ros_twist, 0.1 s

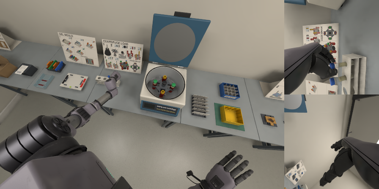R 414 -302 393, 87 -42 -24, 41 38 83, 96, tips 15 -12 123, 26 105 124, 5 106 125, -16 106 122, -40 102 103. L 443 625 119, 0 71 -71, -100 -1 -1, 22, tips 15 -29 125, 22 -65 126, 5 -66 125, -11 -40 66, -27 -38 60. Base. Camera 205 42 930, 32 29 -90, 68 -73 0

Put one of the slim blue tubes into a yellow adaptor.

right_twist: {linear: {x: 0.000, y: 0.000, z: 0.000}, angular: {x: 0.00, y: 0.00, z: 0.00}}
right_gripper: {position: 0.096}
right_thumb: {thumb_x: 0.000, thumb_y: 0.000, thumb_z: 0.000}
right_index: {index_x: 0.000, index_y: 0.000, index_z: 0.000}
right_middle: {middle_x: 0.000, middle_y: 0.000, middle_z: 0.000}
right_ring: {ring_x: 0.000, ring_y: 0.000, ring_z: 0.000}
right_little: {little_x: 0.000, little_y: 0.000, little_z: 0.000}
left_twist: {linear: {x: 0.000, y: 0.000, z: 0.000}, angular: {x: 0.00, y: 0.00, z: 0.00}}
left_gripper: {position: 0.002}
left_thumb: {thumb_x: 0.000, thumb_y: -0.009, thumb_z: -0.001}
left_index: {index_x: -0.002, index_y: 0.024, index_z: 0.000}
left_middle: {middle_x: 0.000, middle_y: 0.014, middle_z: 0.000}
left_ring: {ring_x: 0.000, ring_y: 0.000, ring_z: 0.000}
left_little: {little_x: 0.000, little_y: 0.000, little_z: 0.000}
cmd_vel: {linear: {x: 0.000, y: 0.000}, angular: {z: 0.00}}
